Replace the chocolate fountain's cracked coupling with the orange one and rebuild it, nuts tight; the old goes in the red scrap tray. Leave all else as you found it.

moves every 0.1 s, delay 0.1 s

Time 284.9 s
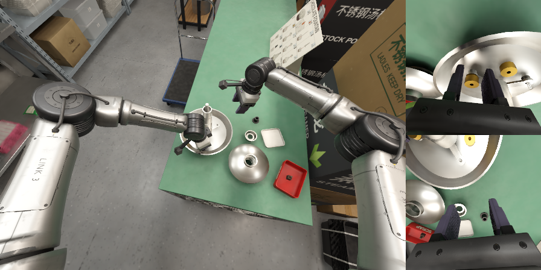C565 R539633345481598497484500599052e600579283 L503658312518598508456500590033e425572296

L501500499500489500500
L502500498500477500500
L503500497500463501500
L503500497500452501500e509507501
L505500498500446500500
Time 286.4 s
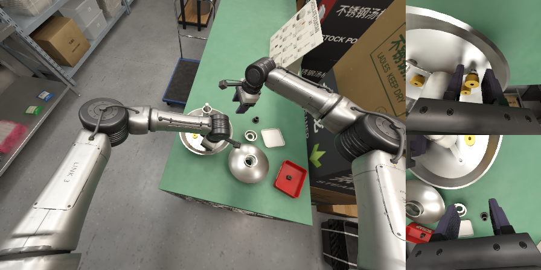C565 R539632345481598497484500599052e600579283 L508658312483598509452500412033e440585295

hold
L500500500501500500467
hold
hold
hold
hold
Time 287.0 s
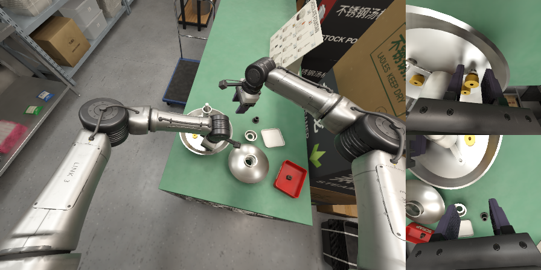C565 R539633345481598497484500599052e600579283 L508657312483598510452500412028e440585296

L500500500
L500500500499506500500
L499500499499516500500
L498500498500530500500e492492501
L497500498500543500500
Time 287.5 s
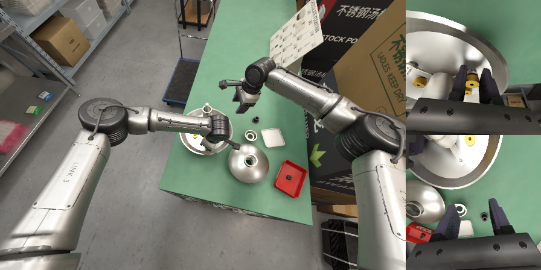C565 R539633345481598497484500599052e600579283 L508657312484598511443500418024e439585296

L496500498500552500500e487485502
L495500499500557500500e483486501
L494500500500558500500e481487500
L494500501500559500500e483485500
L495500502500558500500e486485500
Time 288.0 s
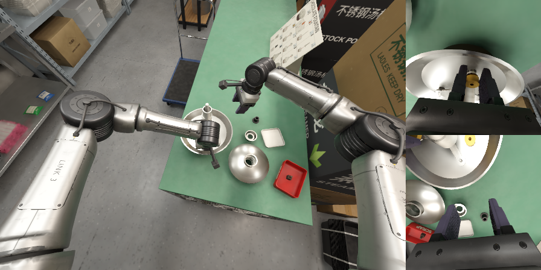C565 R539633345481598497484500599052e600579283 L506658311500598519400500497024e432578296

L495500503500557500500
L496500504500554500500
L496500503501548501500
L497500503501534501500e497493500
L499499502500517500500
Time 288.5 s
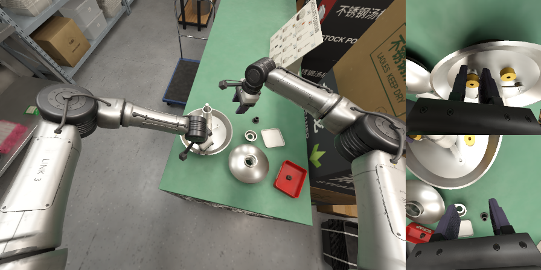C565 R539633345481598497484500599052e600579283 L504658312516598511442500582023e426573296

hold
hold
hold
L500499500500501500511
hold
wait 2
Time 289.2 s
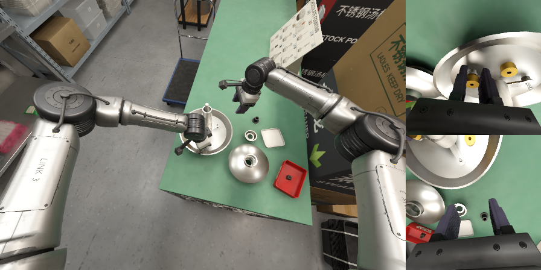C565 R539633345481598497484500599052e600579283 L503658312517598509454500589022e425572296

hold
L499501500
L500501499500494500500
L501501498500483500500
L502500498500472500500
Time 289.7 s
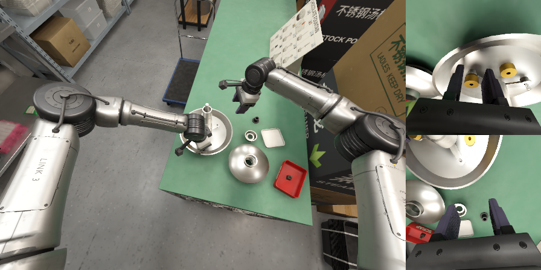C565 R539633345481598497484500599052e600579283 L503658312517598510449500586033e425572296

L502500497500463501500e507504501
L503500498500460500500
L504500498500462500500
L502500499500472500500
L501500499500486500500e506499501
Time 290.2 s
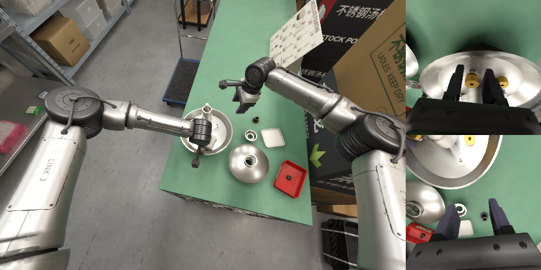C565 R539632345481598497484500599052e600579283 L505658311507598518408500538033e428575296

hold
hold
hold
L500500500500500500467
hold
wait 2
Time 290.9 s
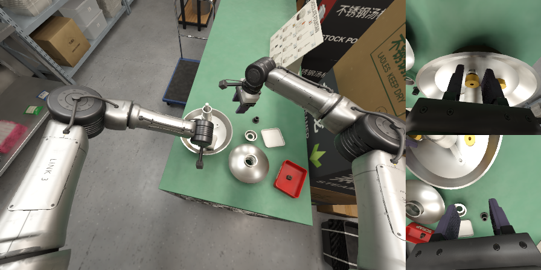C565 R539632345481598497484500599052e600579283 L505657311506598518405500532030e430575296

hold
hold
L499500500500507500500
L498500501500518500500
L497500501500530500500
